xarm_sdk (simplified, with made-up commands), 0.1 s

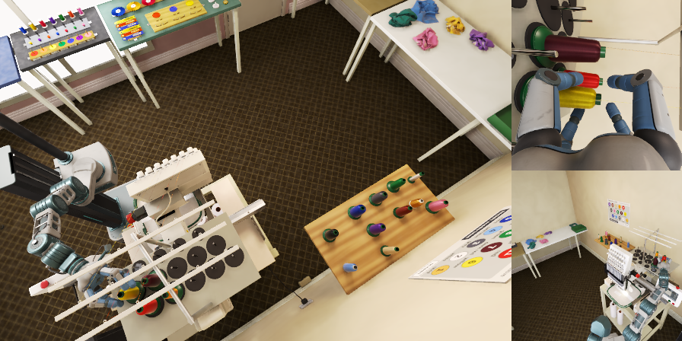R 247 -792 405, 57 -81 -10, -50 -45 74, 63, tips 0 -44 157, 37 0 156, 0 38 156, -47 0 157. Base. Camera 674 -932 1338, 18 33 -93, 89 -46 1
arm.set_servo_cartesian([246.5, -792.1, 405.1, 97.8, -41.7, 29.8])
arm.set_gripper_position(335)
arm.move_thumb(0.0, -44.2, 157.4)
arm.move_index(37.4, 0.0, 155.8)
arm.move_middle(0.0, 38.1, 156.3)
arm.move_ring(-46.6, 0.0, 157.3)
base.move(0.0, 0.0, 0.0)

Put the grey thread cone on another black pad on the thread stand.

arm.set_servo_cartesian([246.3, -792.2, 405.3, 97.8, -41.7, 29.8])
arm.set_gripper_position(352)
arm.move_thumb(0.0, -42.4, 157.4)
arm.move_index(41.9, 0.0, 156.9)
arm.move_middle(0.0, 41.9, 157.3)
arm.move_ring(-42.6, 0.0, 157.3)
